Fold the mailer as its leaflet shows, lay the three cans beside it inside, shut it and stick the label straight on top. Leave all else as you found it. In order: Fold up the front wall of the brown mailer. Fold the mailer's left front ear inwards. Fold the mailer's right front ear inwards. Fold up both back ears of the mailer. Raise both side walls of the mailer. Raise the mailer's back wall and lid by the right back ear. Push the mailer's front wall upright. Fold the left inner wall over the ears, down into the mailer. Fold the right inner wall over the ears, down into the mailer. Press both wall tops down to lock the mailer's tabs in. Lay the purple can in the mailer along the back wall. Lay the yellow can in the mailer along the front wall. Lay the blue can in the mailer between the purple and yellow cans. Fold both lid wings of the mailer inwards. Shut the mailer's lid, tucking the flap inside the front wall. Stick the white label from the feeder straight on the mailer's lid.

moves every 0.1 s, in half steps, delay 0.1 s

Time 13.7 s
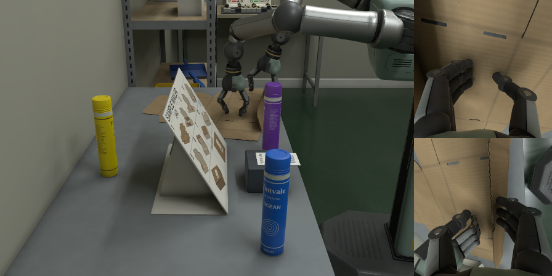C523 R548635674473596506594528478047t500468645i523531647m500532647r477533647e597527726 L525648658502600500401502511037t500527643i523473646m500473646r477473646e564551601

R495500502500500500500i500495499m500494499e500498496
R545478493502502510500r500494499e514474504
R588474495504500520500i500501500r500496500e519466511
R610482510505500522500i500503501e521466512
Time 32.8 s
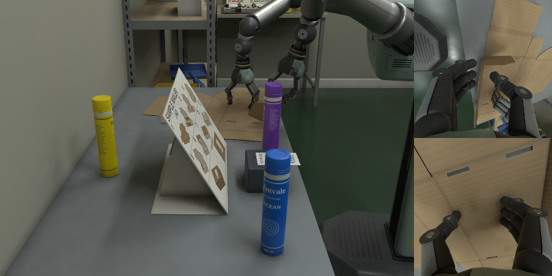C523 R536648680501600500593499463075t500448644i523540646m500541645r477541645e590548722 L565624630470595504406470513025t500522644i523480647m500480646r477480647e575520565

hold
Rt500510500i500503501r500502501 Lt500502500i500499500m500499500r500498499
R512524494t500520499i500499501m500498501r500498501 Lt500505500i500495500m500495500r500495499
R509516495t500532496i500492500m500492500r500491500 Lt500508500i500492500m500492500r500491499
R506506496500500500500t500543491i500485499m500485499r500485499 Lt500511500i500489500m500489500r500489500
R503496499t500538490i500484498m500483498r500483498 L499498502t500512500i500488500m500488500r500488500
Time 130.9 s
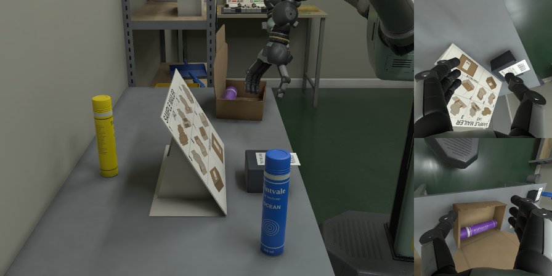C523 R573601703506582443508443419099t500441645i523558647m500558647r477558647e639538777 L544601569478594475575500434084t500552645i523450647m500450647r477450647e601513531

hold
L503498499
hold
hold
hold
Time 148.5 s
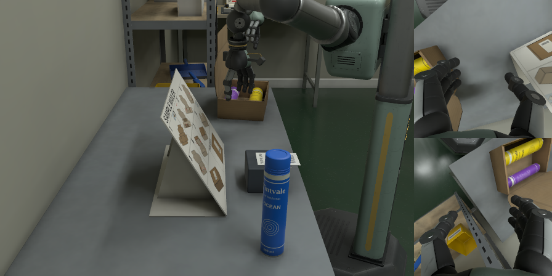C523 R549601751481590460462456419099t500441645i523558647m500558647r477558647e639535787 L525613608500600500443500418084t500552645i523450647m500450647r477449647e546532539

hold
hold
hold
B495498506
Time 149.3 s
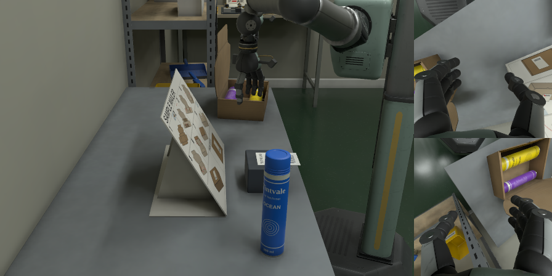C523 R550601741486590458470456415099t500441645i523558647m500558647r477558647e636535786 L540613596500600500452500412084t500552645i523450647m500450647r477449647e570532530

B458475561
B463478554
B471483542
B483490525
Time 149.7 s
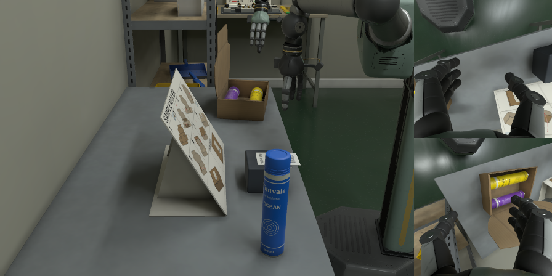C523 R556601727492590457484456412099t500441645i523558647m500558647r477558647e632535785 L569613583499600500467500406084t500552645i523450647m500450647r477449647e608531522

hold
hold
hold
hold
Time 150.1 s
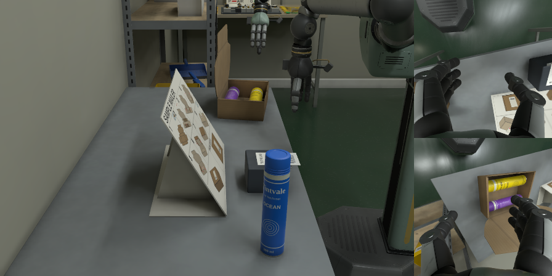C523 R554602726493590456485456411099t500441645i523558647m500558647r477558647e631535785 L570613581500600500468500405084t500552645i523450647m500450647r477449647e611531521

hold
hold
hold
L500500500
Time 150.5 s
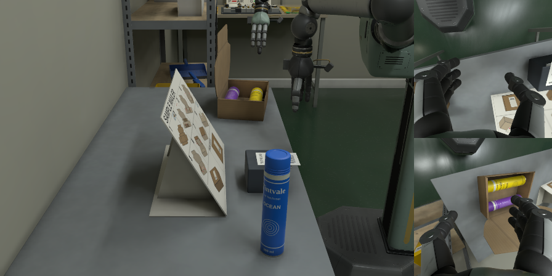C523 R555601726493590456486456411099t500441645i523558647m500558647r477558647e631535785 L571613581499600500468500405084t500552645i523450647m500450647r477449647e611531521

hold
hold
L479492497497496512500
L450488494493490523500
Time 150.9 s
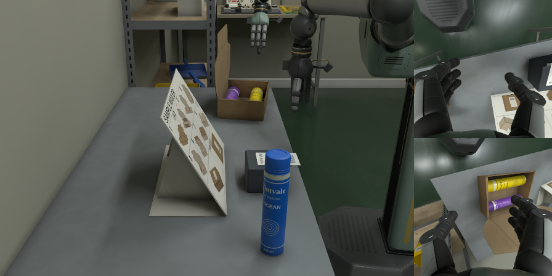C523 R555601726493590456486456411099t500441645i523558647m500558647r477558647e631535785 L569612581496600499469498405084t500552645i523450647m500450647r477449647e611531521

L421484485492486531500
L400482473489484537500e488486512
L393480456489482541500e496494503
L398482441491482542500e505516489
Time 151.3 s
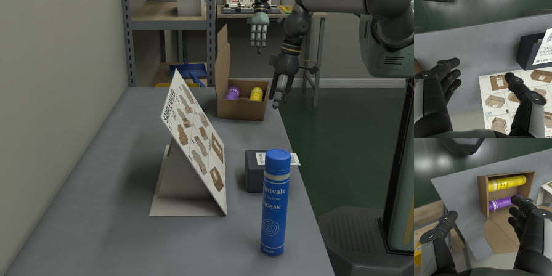C523 R555602726493590456486456411099t500441645i523558647m500558647r477558647e631535785 L548609575472595490483485403084t500552645i523450647m500450647r477449647e609529523

L409486426494482541500e514554471
L423490415496484542500e525582461
L439494405496484540500e543606452
L454498396497486539500e559616455
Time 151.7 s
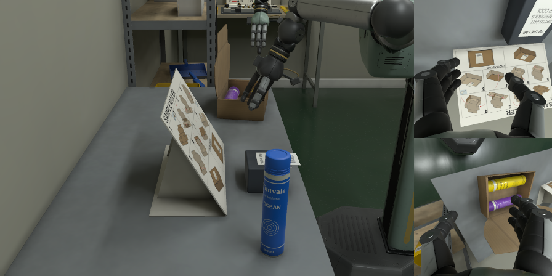C523 R555601726493590456486456411099t500441645i523558647m500558647r477558647e631535785 L530607558447583482500480402084t500552645i523450647m500450647r477449647e614545516

L470504386497486539500
L485506378498488537500e608620469
L502508375499488535500
L515510370500488533500
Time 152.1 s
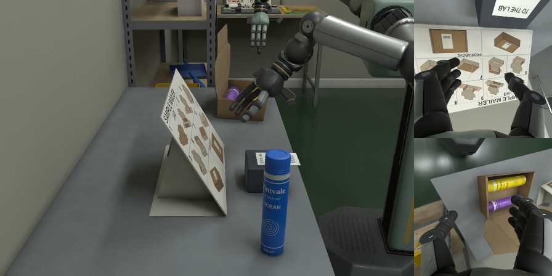C523 R555601726493590456486456411099t500441645i523558647m500558647r477558647e631535785 L525608532430567476515481403084t500552645i523450647m500450647r477449647e636570509

L524510379502490529500e630606515
L532514380501492527500e621600530
L539516384501494527500e609586540
L548516385501494525500e594570544
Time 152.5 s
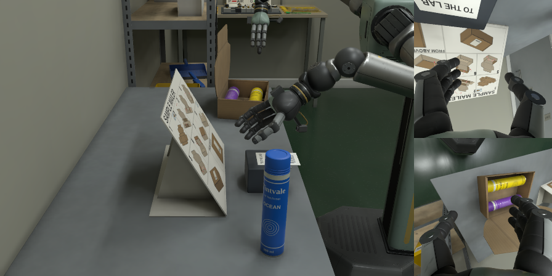C523 R555601726493590456486456411099t500441645i523558647m500558647r477558647e631535785 L530611506420553473524486404084t500552645i523450647m500450647r477449647e662591514

L556516385501494522500e582558546
L558516392501496522500e566546542
L559518398501496521500e553538538
L561518403502496519500e543524531
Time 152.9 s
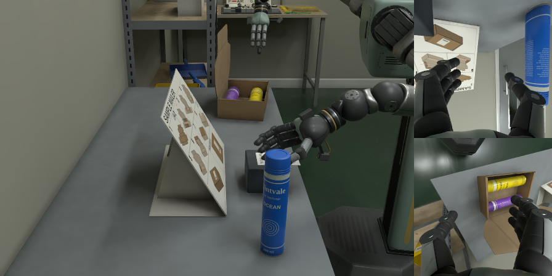C523 R555601726493590456486456411099t500441645i523558647m500558647r477558647e631535785 L542615482413540470529492405084t500552645i523450647m500450647r477449647e677601523

L566518403504496520500e542498520
L565518405504496520500
L550516417502496519500
L525512443502498514500
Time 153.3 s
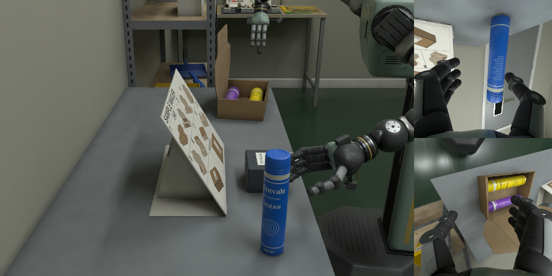C523 R555601726493590456486456411099t500441645i523558647m500558647r477558647e631535785 L555619461409528469532499405084t500552645i523450647m500450647r477449647e683602527

L507506470501498507500
hold
L502496501
hold
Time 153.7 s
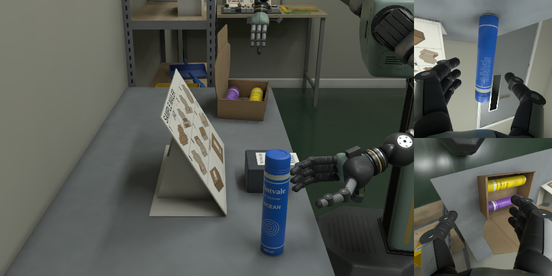C523 R555601726493590456486456411099t500441645i523558647m500558647r477558647e631535785 L556620457409526468533500406084t500552645i523450647m500450647r477449647e682602526

hold
hold
L479502488t500497500i500503500m500504500r500504500
L456504475t500493500i500507500m500507500r500507500
L445506472t500490500i500510500m500505500r500505500
